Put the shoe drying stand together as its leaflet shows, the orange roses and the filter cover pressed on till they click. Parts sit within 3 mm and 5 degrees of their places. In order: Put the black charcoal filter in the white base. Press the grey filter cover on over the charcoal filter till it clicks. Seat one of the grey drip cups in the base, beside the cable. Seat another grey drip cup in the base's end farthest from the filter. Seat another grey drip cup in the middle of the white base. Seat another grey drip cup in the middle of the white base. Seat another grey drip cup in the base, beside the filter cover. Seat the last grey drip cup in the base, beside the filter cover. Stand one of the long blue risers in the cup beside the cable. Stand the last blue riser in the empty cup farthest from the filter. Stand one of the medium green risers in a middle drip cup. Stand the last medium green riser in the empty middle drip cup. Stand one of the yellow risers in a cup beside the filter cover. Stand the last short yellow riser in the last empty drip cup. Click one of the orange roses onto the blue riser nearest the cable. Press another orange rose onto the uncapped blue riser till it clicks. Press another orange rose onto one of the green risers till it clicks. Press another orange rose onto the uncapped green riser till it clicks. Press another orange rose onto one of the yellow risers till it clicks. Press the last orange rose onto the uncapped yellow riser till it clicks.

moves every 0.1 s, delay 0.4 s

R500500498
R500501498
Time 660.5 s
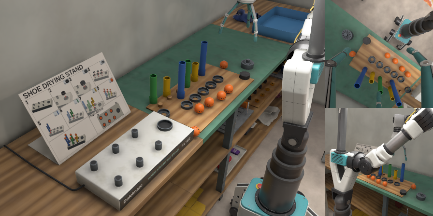C535 R589654616500600500448500415175t500404700i583548700m417548700e677583630

hold
Re501498502
R500501499e501495503
Re501491503
Re501490503
Re501488503
Re501486503
Re500483504
Re500481504
R501502498e499480504
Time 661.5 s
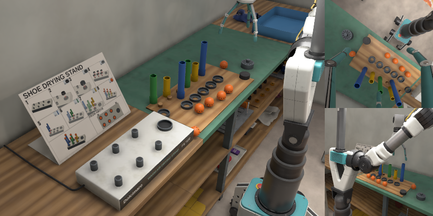C535 R589654616500600500448500415175t500404700i583548700m417548700e677579630

Re499479504
Re498479505
Re497478505
Re497478505
Re497478505
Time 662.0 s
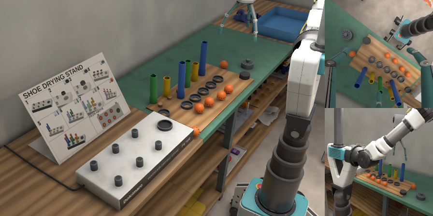C535 R589654616500600500448500415175t500404700i583548700m417548700e676570631

Re496479505
R500500498e496479506
Re495479506
Re495479506
Re495479506
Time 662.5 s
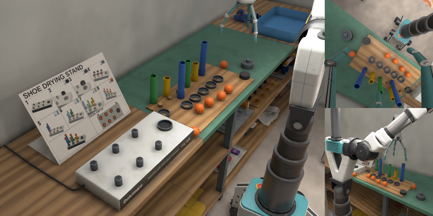C535 R589655616500600500448500415175t500404700i583548700m417548700e673560632

Re494480506
R500500499e494480506
Re494481506
Re495484506
R501500498e496487506
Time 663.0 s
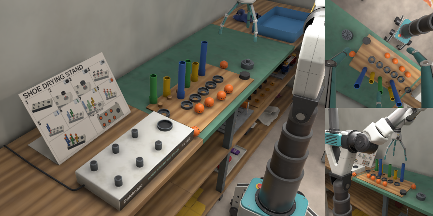C535 R589655616500600500448500415175t500404700i583548700m417548700e670550634

Re498490505
hold
R500499498e501495503
Re501497503
hold
